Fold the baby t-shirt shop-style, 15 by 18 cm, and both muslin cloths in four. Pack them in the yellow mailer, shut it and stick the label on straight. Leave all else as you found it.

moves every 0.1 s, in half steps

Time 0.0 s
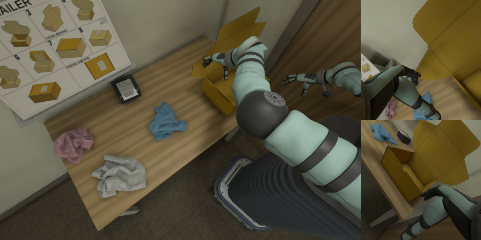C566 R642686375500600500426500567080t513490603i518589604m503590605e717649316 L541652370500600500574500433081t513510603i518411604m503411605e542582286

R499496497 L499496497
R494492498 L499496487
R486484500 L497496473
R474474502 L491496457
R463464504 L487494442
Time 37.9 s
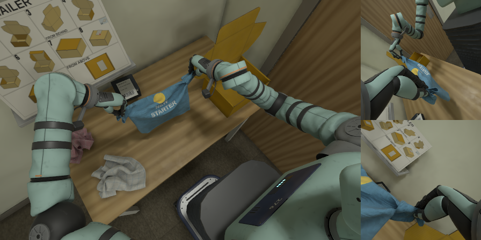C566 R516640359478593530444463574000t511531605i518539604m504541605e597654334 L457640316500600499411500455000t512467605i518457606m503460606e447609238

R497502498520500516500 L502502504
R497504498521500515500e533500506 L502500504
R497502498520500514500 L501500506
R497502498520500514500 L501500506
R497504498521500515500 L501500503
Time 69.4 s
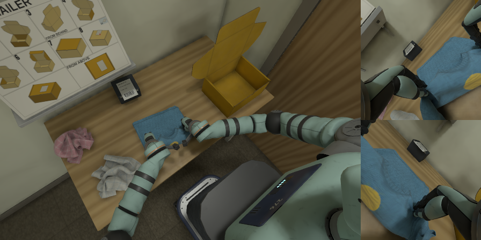C566 R514717334499600500455500589000t511533605i518540605m504542606e600666321 L476707311500600500552500415000t513467605i518457606m503459605e463655221

R504468498500496500500 L501486498
R503468499500496500500 L502486501500502500500e491490506
R503470499500496500500 L500486500
R503468499500496500500 L500484500500502500500
R503468499500496500500e502492511 L502482501500502500500
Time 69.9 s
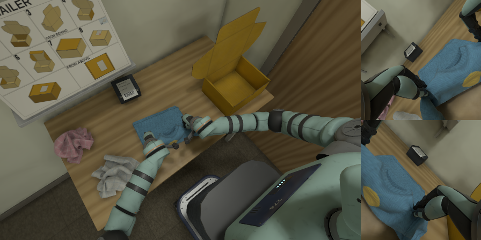C566 R515708334499600500452500588000t511533605i518540605m503542606e601665322 L476703312500600500550500414000t513467605i518457606m503459605e461653222

R503468499500496500500e501490513 L502482501500502500500
R502468501500496500500 L500480500500504500500
R502468501500496500500 L499478502
R502468501500496500500 L499478502500502500500
R502468501501496498500 L501476503500504500500
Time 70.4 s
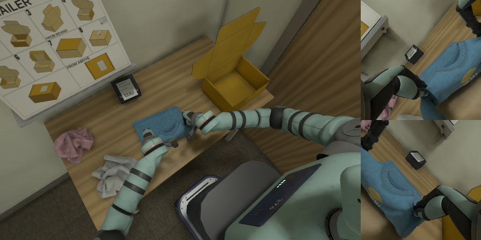C566 R515701335499600500449500586000t511533605i518540605m503542606e602664325 L476699312500600500548500413000t513467605i518457606m503459605e459651222

R502468504501496498500 L501476503
R502468504500496500500 L498474503500502500500
R499470504500494500500 L499472504500504500500
R499468504 L499470504
R501468506500496500500e497488515 L499470504500502500500
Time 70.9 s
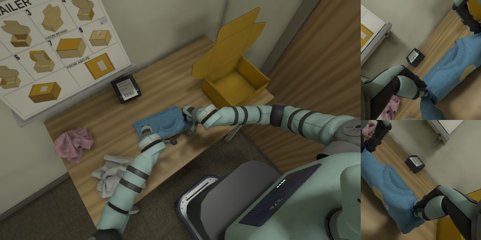C566 R515692336500600500445500583000t511533605i518540605m503542606e601662327 L475692314500600500545500411000t513467605i518457606m504459605e457648223

R501474503 L499476502
R501482503500498500500 L499482502500502500500
R502488501
hold
L501496498
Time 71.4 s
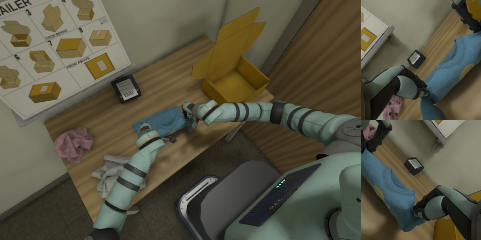C566 R514688337500600500443500582000t511533605i518540605m503542606e601660329 L475688314500600500544500410000t513467605i518457606m504459605e456646224

hold
R501498498
hold
hold
hold
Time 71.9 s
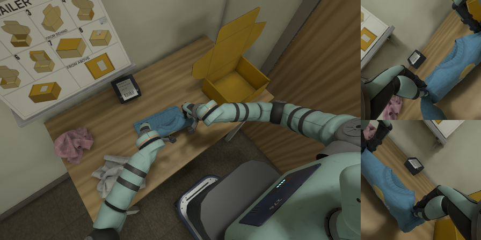C566 R514688337500600500443500582000t511533605i518540605m503542606e600660329 L475688314500600500544500410000t513467605i518457606m504459605e456646224

hold
Li496529482
hold
hold
hold
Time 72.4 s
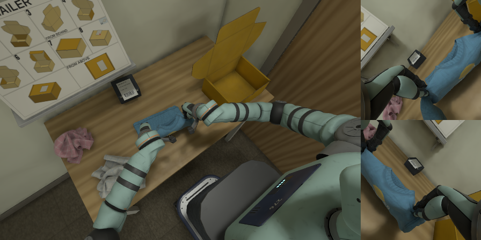C566 R514688337500600500443500582000t511533605i518540605m503542606e600660329 L475688314500600500544500410000t513467605i518457606m504459605e456646224

hold
hold
R499488502 L501488503
R497480508 L498478506
R494470513 L496470509
R493464517 L494464515502502501500
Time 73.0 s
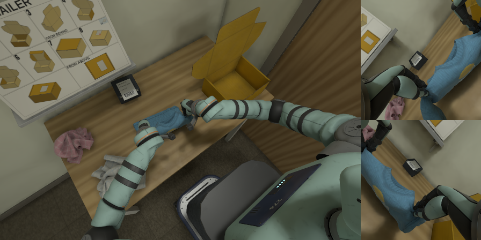C566 R513684339500600500443500582000t511533605i518540605m503542606e599659329 L474683316500600500544500410000t513467605i518457606m504459605e455644226

R492460519 L493460517
R491460520 L493460517
R491462520 L491460516
R491462520e486476517 L493462517500502500500
R489464519 L492464519
